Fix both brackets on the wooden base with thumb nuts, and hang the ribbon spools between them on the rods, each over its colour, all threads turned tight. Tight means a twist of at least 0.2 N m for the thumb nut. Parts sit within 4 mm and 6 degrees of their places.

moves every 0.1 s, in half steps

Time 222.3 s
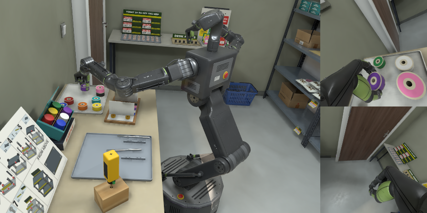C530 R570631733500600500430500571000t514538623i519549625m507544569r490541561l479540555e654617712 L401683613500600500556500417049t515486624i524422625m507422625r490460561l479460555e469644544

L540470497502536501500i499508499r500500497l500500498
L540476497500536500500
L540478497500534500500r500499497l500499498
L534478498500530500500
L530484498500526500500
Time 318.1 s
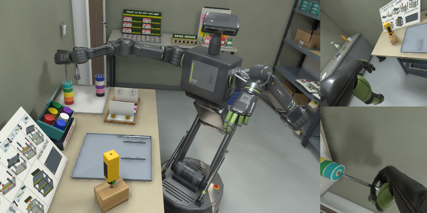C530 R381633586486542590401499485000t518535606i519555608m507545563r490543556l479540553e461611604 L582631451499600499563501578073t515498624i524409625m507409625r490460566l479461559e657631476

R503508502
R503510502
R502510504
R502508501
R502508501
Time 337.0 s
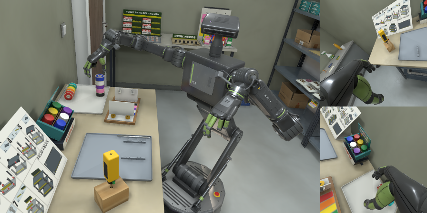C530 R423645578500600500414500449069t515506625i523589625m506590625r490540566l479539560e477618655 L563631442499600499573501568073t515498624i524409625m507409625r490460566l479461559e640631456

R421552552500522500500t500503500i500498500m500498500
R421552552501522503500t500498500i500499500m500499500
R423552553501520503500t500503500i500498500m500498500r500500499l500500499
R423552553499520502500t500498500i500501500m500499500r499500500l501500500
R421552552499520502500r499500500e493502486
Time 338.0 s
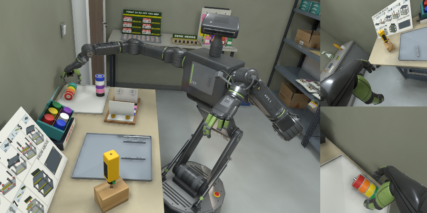C530 R381674605500600500401500484068t515505625i523589625m506588625r490540566l479539560e472623647 L563631442499600499573501568073t515498624i524409625m507409625r490460566l479461559e640631456

R466538523502510501500
R485530509
R497516501499502502500
hold
hold
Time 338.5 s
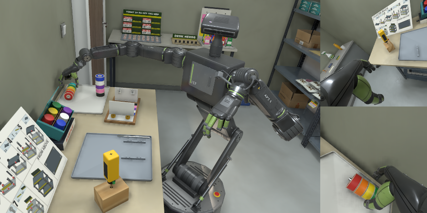C530 R377680608500600500401500488069t515505625i523589625m506589625r490540566l479539560e470625643 L563631442499600499573501568073t515498624i524409625m507409625r490460566l479461559e640631456

R503496499
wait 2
R502518504t500503500i500495500m500495500
R503536507
R503538507i500495500m500495500
R502530501t500503500i500495500m500495500
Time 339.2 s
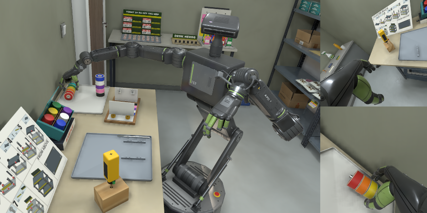C530 R377686609500600500401500488062t515507625i523584625m506584625r490540566l479539560e470627643 L563631442499600499573501568073t515498624i524409625m507409625r490460566l479461559e640631456

R503518499i500495500m500495500
R503506499t500503500i500495500m500495500
R503500502t500503500i500495500m500495500
Rt500503500i500495500m500495500
Rt500503500i500499500m500499500
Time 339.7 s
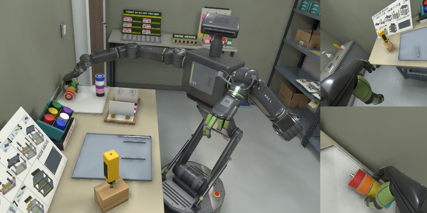C530 R377689608500600500401500488052t515510625i523577625m506578625r490540566l479539560e470628643 L563631442499600499573501568073t515498624i524409625m507409625r490460566l479461559e640631456

Rt500504500i500498500m500498500r500500499
Rt501514498i500494499m500494498r500500497l500500498
Rt501523496i499489498m500489497
Rt501524496i499488498m499488497r500500497l500500497
R503494499t501526496i499486498m499486497r500500497l501500497
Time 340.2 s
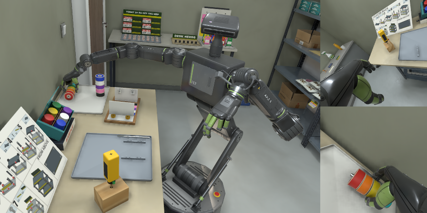C530 R377689609500600500401500488049t515513624i524577625m507577625r490540564l479539558e470628643 L563631442499600499573501568073t515498624i524409625m507409625r490460566l479461559e640631456

R503490499r500500497
R502486501t502525495m500486496r500500497l501501498
R502474501t502526495r500500497l500500498
R503460499
R504440498r500501497l500500498
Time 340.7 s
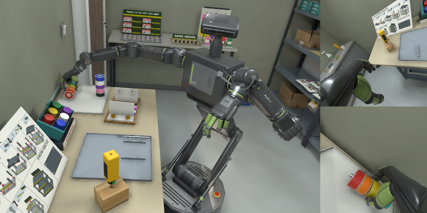C530 R377685609500600500401500488049t515512625i524576625m507576625r490540559l479540554e470627644 L563631442499600499573501568073t515498624i524409625m507409625r490460566l479461559e640631456

R503424499502502501500
R503418499
R506418499500504500500r499501499l500501499
R509418497
R519420493500502500500e502474504
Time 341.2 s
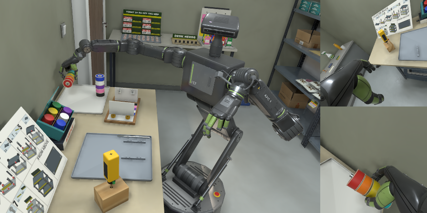C530 R378665608500600500400500490049t515512625i524576625m507576625r490541557l478541552e471621644 L563631442499600499573501568073t515498624i524409625m507409625r490460566l479461559e640631456

R532428487500504500500r500501499l500501499e509478515
R545436482500504500500e510482518
R558452476500504500500
R568468472
R572480470501502498500
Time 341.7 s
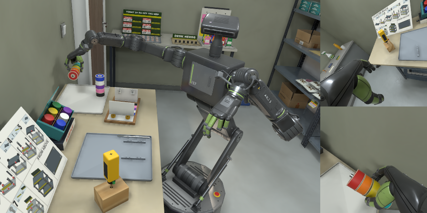C530 R390651603499600500400499494049t515512625i524576625m507576625r490542556l478542551e474618651 L563631442499600499573501568073t515498624i524409625m507409625r490460566l479461559e640631456

R573490468501504498500
R573494468
R574496470
R574496470500502500500
R574498470500504500500
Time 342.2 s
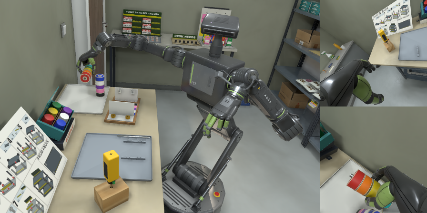C530 R410650595499600500400499496049t515512625i524576625m507576625r490542556l478542551e478619657 L563631442499600499573501568073t515498624i524409625m507409625r490460566l479461559e640631456

R574498467
R573496468499502497500
R574496470499504497500
R574496470
R572496470501502498500
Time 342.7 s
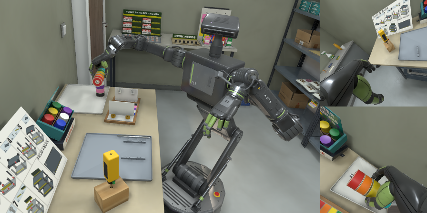C530 R429650586499600500400499500049t515512625i524576625m507576625r490542556l478542551e478619657 L563631442499600499573501568073t515498624i524409625m507409625r490460566l479461559e640631456

R572498470501502498500
R573498468500502500500e490486482
R573498471500502500500
R571506472501502498500
R564520475501502498500
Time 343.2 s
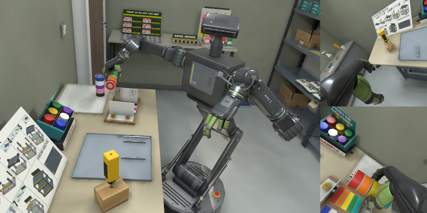C530 R449651577499600500400499502049t515512625i524576625m507576625r490542556l478542551e475617652 L563631442499600500573501568073t515498624i524409625m507409625r490460566l479461559e640631456

R545534482
R525542490500502500500
R511538498
R504526500
R501510503t503526495r500501499
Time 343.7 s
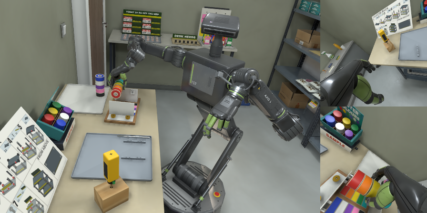C530 R455660574499600500400499503049t515512625i524576625m507576625r490542556l478542551e473619649 L563631442499600500573501568073t515498624i524409625m507409625r490460566l479461559e640631456

R501502503
hold
hold
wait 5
R499496502
hold
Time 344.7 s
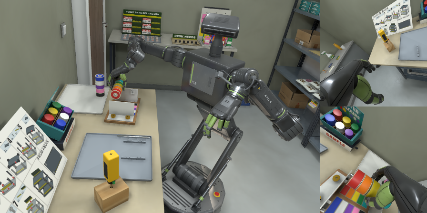C530 R455661575500600500400500503049t516512625i524576626m507576625r490543556l478542551e473619650 L563631442499600500573501568073t515498624i524409625m507409625r490460566l479461559e640631456

hold
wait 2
R501500503498500499500
R501504503496498500500t500526495
R500506504
R500506504497498501500
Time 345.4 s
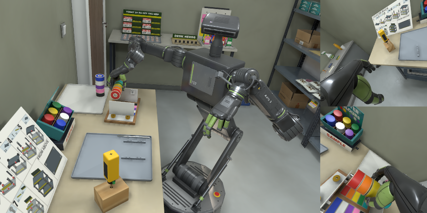C530 R454662575500600499400500502049t515512624i524576626m507576625r490543556l478542551e474619651 L563631442499600500573501568073t515498624i524409625m507409625r490460566l479461559e640631456

R498508503
R499508502
R502508501
R502508501
R502506501503500499500
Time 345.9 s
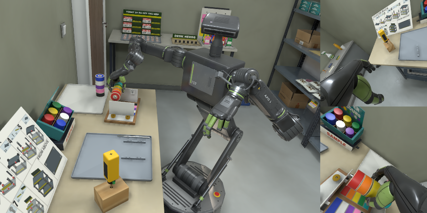C530 R454665575500600498400500501049t515512624i524576626m507576625r490543556l478542551e475620652 L563631442499600500573501568073t515498624i524409625m507409625r490460566l479461559e640631456

R502506501504500500500
R502508501504500500500 L502498501
R502508501504500500500
R502506501
R503506499
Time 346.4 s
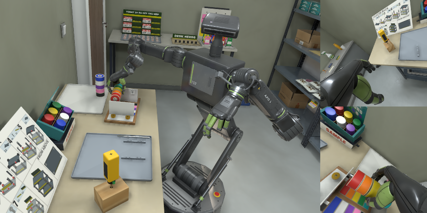C530 R454668575500600502400500501049t515512624i524576626m507576625r490543556l478542551e474621651 L563631442499600500573501568073t515498624i524409625m507409625r490460566l479461559e640631456

R503508499497500501500
R503508499496500500500
R502508501496500500500
R501508503496500500500
R501508503
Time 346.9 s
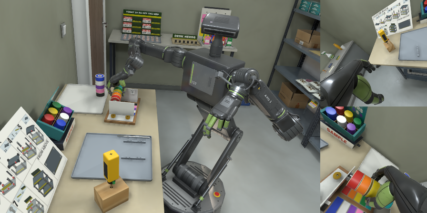C530 R454671575500600499400500501049t515512624i524576626m507576625r490543556l478542551e474622652 L563631442499600500573501568073t515498624i524409625m507409625r490460566l479461559e640631456

R501506503497500501500
R501506503
R501508503
R502508501
R502508501t502526495i498486497
